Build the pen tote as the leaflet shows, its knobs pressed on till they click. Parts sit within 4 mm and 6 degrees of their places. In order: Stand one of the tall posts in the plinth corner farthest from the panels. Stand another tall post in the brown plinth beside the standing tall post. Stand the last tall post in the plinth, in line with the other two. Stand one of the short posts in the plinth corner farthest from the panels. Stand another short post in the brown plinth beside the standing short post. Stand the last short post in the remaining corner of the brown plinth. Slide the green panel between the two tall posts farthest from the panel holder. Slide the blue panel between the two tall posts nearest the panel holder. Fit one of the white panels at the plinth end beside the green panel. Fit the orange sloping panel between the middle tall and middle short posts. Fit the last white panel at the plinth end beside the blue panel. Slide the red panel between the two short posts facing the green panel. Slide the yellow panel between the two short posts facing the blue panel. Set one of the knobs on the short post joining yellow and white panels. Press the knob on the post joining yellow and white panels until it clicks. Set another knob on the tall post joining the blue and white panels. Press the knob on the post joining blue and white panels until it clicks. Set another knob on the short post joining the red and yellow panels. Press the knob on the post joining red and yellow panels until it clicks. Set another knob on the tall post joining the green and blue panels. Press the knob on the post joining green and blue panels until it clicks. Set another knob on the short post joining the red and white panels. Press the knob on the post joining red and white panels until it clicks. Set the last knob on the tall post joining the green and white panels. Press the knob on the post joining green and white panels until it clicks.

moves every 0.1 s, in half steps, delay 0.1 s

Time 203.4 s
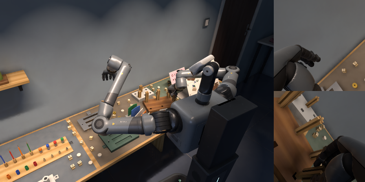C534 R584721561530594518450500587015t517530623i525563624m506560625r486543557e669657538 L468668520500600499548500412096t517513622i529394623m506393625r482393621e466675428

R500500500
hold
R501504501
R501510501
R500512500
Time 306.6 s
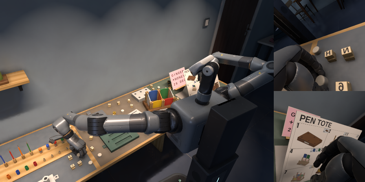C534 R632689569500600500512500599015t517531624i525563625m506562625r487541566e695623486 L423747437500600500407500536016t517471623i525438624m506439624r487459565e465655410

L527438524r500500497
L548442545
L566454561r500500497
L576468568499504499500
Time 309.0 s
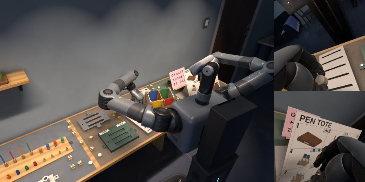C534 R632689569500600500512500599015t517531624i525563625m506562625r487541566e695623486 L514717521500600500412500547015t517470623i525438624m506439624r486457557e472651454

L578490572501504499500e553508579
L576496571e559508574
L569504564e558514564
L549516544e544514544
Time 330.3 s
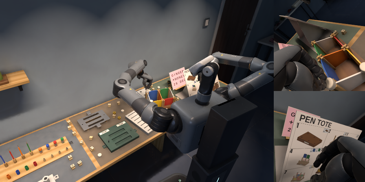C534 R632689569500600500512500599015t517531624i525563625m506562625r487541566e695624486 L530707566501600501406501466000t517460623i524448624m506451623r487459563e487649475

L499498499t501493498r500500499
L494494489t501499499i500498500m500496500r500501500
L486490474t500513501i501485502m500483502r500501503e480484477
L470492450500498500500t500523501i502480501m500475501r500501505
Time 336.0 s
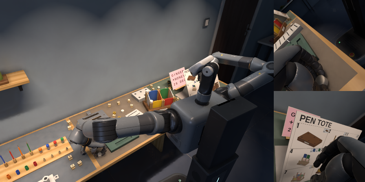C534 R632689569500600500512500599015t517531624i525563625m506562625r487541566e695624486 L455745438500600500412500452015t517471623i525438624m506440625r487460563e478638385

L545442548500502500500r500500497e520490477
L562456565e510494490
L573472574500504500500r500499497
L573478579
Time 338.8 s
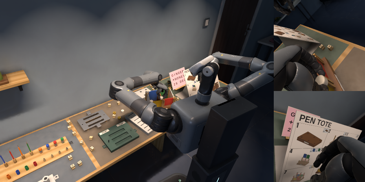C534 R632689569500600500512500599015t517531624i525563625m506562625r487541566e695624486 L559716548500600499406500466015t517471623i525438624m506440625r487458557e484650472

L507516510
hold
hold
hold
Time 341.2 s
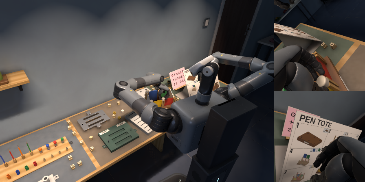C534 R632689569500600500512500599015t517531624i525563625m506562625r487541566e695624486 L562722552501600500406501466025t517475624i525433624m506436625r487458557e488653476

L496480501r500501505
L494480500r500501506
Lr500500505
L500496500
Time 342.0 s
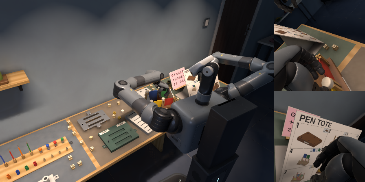C534 R632689569500600500512500599015t517531624i525563625m506562625r487541566e695624486 L561717553501600499406500466026t517475624i525433625m506433625r487460567e488652476

L500502500t500495500i500504500m500506500
Lt500496500i500505500m500505500
L500504500t500496500i500505500m500505500
L500504500501500501500t500496500i500505500m500505500
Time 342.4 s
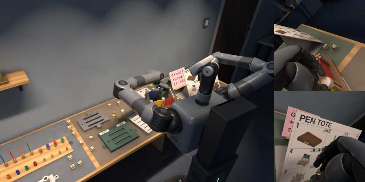C534 R632689569500600500512500599015t517531624i525563625m506562625r487541566e695624486 L561718553501600499406500466014t517469624i525437625m506439625r487460567e488652476

L500506500t500496500i500505500m500505500
L500508500t500496500i500505500m500505500
L500510500t500496500i500505500m500505500
L500512500t500495500i500505500m500504500e503498503
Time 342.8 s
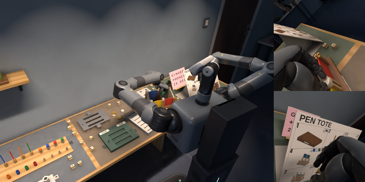C534 R632689569500600500512500599015t517531624i525563625m506562625r487541566e695624486 L561719553500600500406500466004t517465624i524443625m506446625r487460567e488652476

L499514499t500495500i500499500
L497518497t500495500i500498500
L496524499t500495498i500503499m500503499
L497528497t501494497i500505499m500504498r500500498
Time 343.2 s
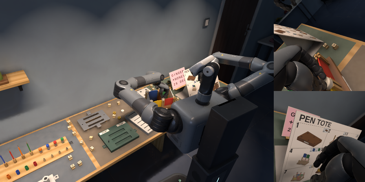C534 R632689569500600500512500599015t517531624i525563625m506562625r487541566e695623486 L562719553500600501406501466000t517462624i524445624m506447625r487460567e488652476

L497530497
L494536497r500500497
L499502504500500500500
hold
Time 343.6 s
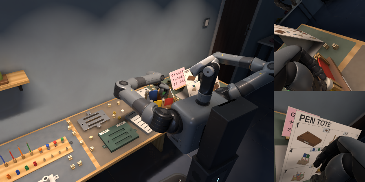C534 R633689569500600500512500599015t517531624i525563625m506562625r487541566e695623486 L562720553501600502406501466000t517463623i524446625m506449624r487460564e488652476

L499504504
Lt500495499
hold
hold
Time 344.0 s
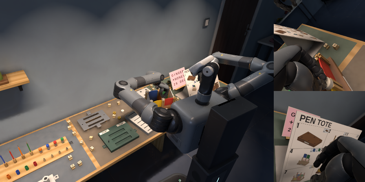C534 R632689569500600500512500599015t517531624i525563625m506562625r487541566e695624486 L562719553501600502406501466000t517460623i524448624m506450623r487460563e488652476

L499490501
L497478500
L500478500i500503499
Lt501494498i500504499m500502499r500500499
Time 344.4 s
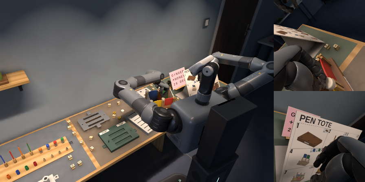C534 R632689570500600500512500599015t517531624i525563625m506562625r487541566e695624486 L561717554500600502406501466000t517459623i524447624m506450623r487460563e488651476

Lt501493498r500499499
Lt501492497i500505498m500503498r500499498
L497500500
L484496499500498500500t500500499i500498499m500496500r500500501
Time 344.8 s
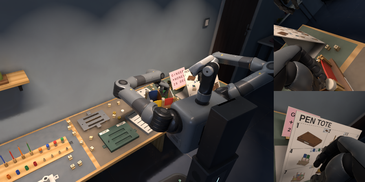C534 R632689569500600500512500599015t517531624i525563625m506562625r487541566e695624486 L562716553501600502406501466000t517458623i524448624m506451623r487459562e488651476

L466490494500494500500t500515501i501485501m500482502r500501503e483488483
L436486490500486500500t500524502i502481501m500474502r500501505e468480465
L410484488500476500500t500524501i502478500m500477501e455480446
L395486486499470499500t500515500i501486500e454482439
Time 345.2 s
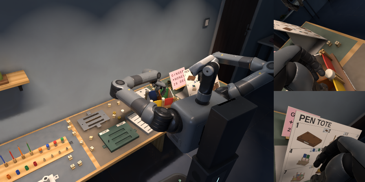C534 R632689569500600500512500599015t517531624i525563625m506562625r487541566e695623486 L552714552500600502409501459025t517474624i525433625m506431625r487460565e484649471

L394490484497468500500
L395498486499476501500
L395512486499484501500
L397528487500482500500e473508450
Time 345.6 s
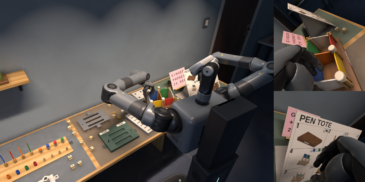C534 R632689569500600500512500599015t517531624i525563625m506562625r487541566e695623486 L529713549500600501419501442045t517484623i526423625m506423625r487460567e474646458

L400540487499476499500e479504456
L402546487497472500500
L402548487499470501500
L402550487500470500500
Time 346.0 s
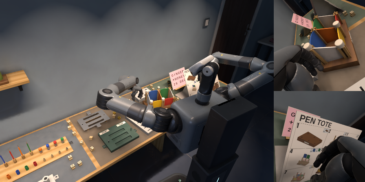C534 R632689569500600500512500599015t517531624i525563625m506562625r487541566e695623486 L508721546500600500431500428045t517484623i526423625m506423625r487460567e470648448

L405552487500470500500
L412556488499476501500
L424558488499482501500e496516490
L451548493
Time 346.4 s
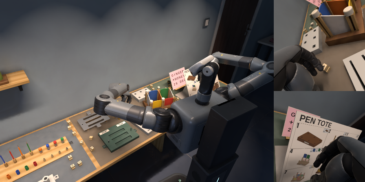C534 R632689569500600500512500599015t517531624i525563625m506562625r487541566e695623486 L488733543500600499446500416045t517484623i526423625m506423625r487460567e467652442

L475536497
L490520499
hold
hold
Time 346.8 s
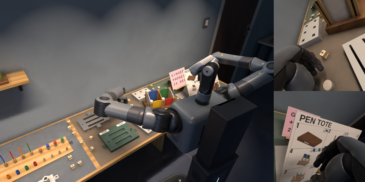C534 R632689569500600500512500599015t517531624i525563625m506562625r487541566e695623486 L483739542500600499448500415045t517484623i526423625m506423625r487460567e467655442

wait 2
L501508501t500497500i500504500m500503500
L503518500503498500500t500494500i499506500m500505500
L503530500
L501534499t500496500i499506500m500505500
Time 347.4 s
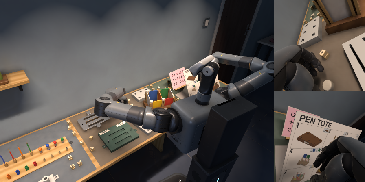C534 R632689569500600500512500599015t517531624i525563625m506562625r487541566e695623486 L483741542500600500448500414040t517482623i526426625m506425625r487460567e467656442

L500532500t500496500i499506500m500505500
L500522500i499506500m500505500
L500512500t500496500i499506500m500505500
Lt500496500i499506500m500505500
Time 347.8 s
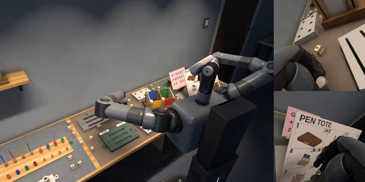C534 R632689569500600500512500599015t517531624i525563625m506562625r487541566e695623486 L483747542500600500449500414028t517477623i525433625m506431625r487460567e467659443

Lt500496500i499507499m500505500
Lt500496500i499507499m500505500
Lt500501500i500502500m500505500
Lm500505500
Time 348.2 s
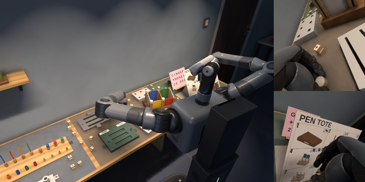C534 R632689569500600500512500599015t517531624i525563625m506562625r487541566e695623486 L483748542500600500449501414019t517474624i525439625m506437625r487460567e467660443

Lt501490498i500505498m500503498r500500499
Lt502480495i499509497m500506497r500500497
Lt502478494m500506496
Li499509497m500508497r500500497
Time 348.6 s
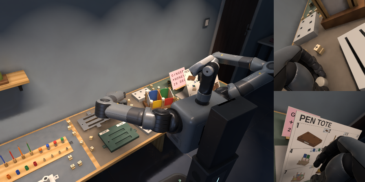C534 R632689569500600500512500599015t517531624i525563625m506562625r487541566e695623486 L483748542500600500449500414017t517473624i525441625m506439624r487460566e467660443

L500498500i499510497r500500497
L500486500t502482495r500500497
L501468501m500509496r500500497
L511444506e500466497
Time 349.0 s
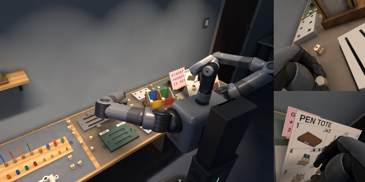C534 R632689569500600500512500599015t517531624i525563625m506562625r487541566e695623486 L483747542500600500449500414016t517472623i525440625m506439625r487460562e467659443

L524428510i499510496r500499497
L544418519500494500500
L564418527500490500500
L576422531500488500500m500508497r500499498
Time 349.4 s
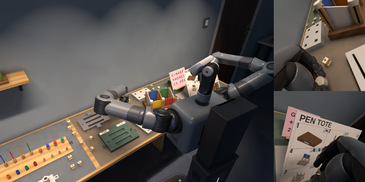C534 R632689569500600500512500599015t517531624i525563625m506562625r487541566e695624486 L488733545500600501450501413016t517472623i525441625m506439624r487459558e467651442

L581430533499486499500t502480494
L582434534499484499500t502479493i499511496m500509496r500499499e520460534
L583434536500486500500t503477492i499512495m500511495e524462541
L586434538500488500500t503475492i499513495e527468544
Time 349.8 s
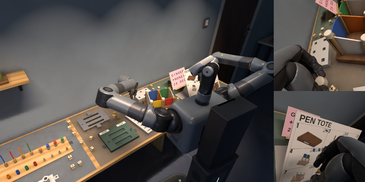C534 R632689569500600500512500599015t517531624i525563625m506562625r487541566e695624486 L505717552500600500459500409016t516472623i525441624m506439624r487458557e470643448

L588442537500490500500t503475491m500512495e530474547
L593462540500490500500e535482555
L599482543501488499500e544492567
L602494543501486499500e549500569
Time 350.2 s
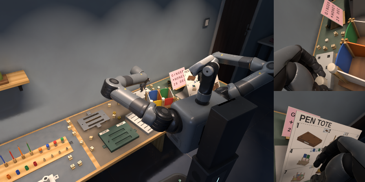C534 R632689569500600500512500599015t517531624i525563625m506562625r487541566e695623486 L524705560500600500467500406015t516471623i525441624m506439624r486458557e477637458

L603500544500484500500e558504572
L600508544500482500500e563506569
L592516538501484499500e562512562
L562524526
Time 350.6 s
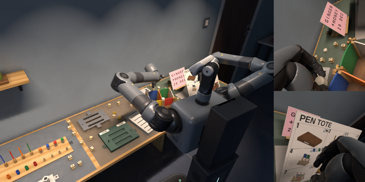C534 R632689569500600500512500599015t517531624i525563625m506562625r487541566e695624486 L546705570500600499478499402015t516471623i525441624m506439624r486458557e489637473

L532528513
L508520503
hold
hold
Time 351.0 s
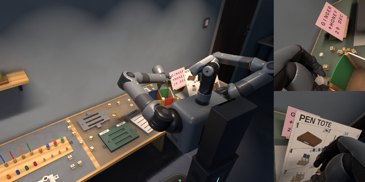C534 R632689569500600500512500599015t517531624i525563625m506562625r487541566e695624486 L555710574500600500482500402015t516471623i525441624m506439624r486458557e495641480

hold
L500500500
L501504501499498501500
L501508501499498504500
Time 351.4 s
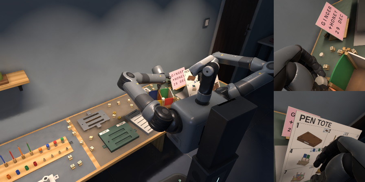C534 R632689569500600500512500599015t517531624i525563625m506562625r487541566e695624486 L555710573501600500482500402015t516471623i525441624m506439624r486458557e495641480

L501510501497500506500
L500512500
L501512499
L501512499
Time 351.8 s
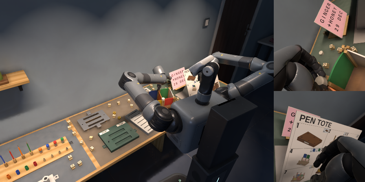C534 R632689569500600500512500599015t517531624i525563625m506562625r487541566e695624486 L555712574498600498482498402015t516471623i525441624m506439624r486458557e497641481

L500508500
L500504500
hold
hold
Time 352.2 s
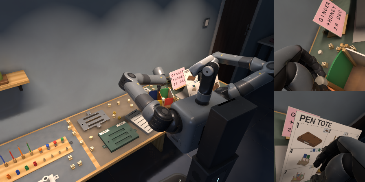C534 R632689569500600500512500599015t517531624i525563625m506562625r487541566e695624486 L555714574498600498482498402015t516471623i525441624m506439624r486458557e497642481

Lt502487497i499507498m500507498
L500498500t500501500i500501500m500501500
Li500499500m500499500
L500498500t500501500i500499500m500498500
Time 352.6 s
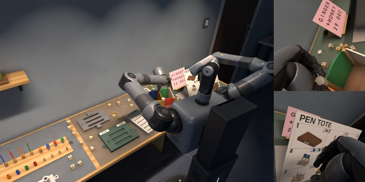C534 R632689569500600500512500599015t517531624i525563625m506562625r487541566e695624486 L555714574498600498482498402017t516472623i525440625m506438625r486458557e497642481

L500496500t500501500i500498500m500497500
Lt500502500i500497500m500497500
L500494500t500503499i500496499m500496499
L499490499
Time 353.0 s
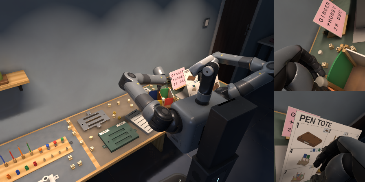C534 R632689569500600500512500599015t517531624i525563625m506562625r487541566e695624486 L555714574498600498482498402022t516475624i525438625m506435625r486458557e497642481

L496486499t501500500i500495500r500501504
L496482499501500499500t501498500m500499500r500501505
L494480497501500496500t500498501r500501505
L492482494501500496500r500501506
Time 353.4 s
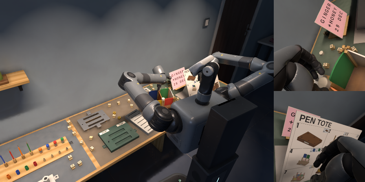C534 R632689569500600500512500599015t517531624i525563625m506562625r487541566e695624486 L554711574498600499482498402027t517476623i525433624m506432624r487459560e496641480

L493490496r500501505
hold
Lr500500502
hold
